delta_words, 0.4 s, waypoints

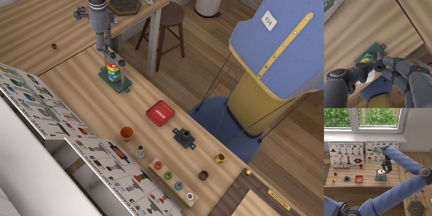R -155 705 696, 1 100 0, -3 0 100, 16, tips 0 -19 177, 15 19 177, -15 20 178. Base. Camera 1621, 9 85 51, 99 -11 0

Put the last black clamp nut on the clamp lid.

R left 1 down 1 cw 45 close 14t500509496i500493498m500490497 B500500500
